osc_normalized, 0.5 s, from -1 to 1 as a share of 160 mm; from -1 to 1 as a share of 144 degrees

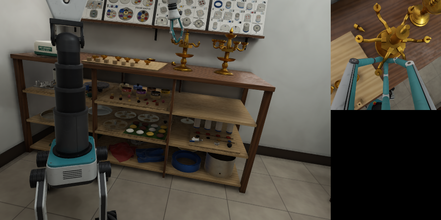R 316 -685 999, 5 -29 -96, -100 1 -6, 4, tips 0 -17 198, 3 3 199, -4 3 199. Base. Camera -1089 -61 1016, 87 -37 -33, -35 -93 10

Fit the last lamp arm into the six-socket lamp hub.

[0.010, -0.015, -0.008, 0.017, 0.015, 0.000, 0.80, 0.000, 0.000, 0.000, 0.000, 0.000, 0.000, 0.000, 0.000, 0.000, 0.000, 0.000, 0.000]
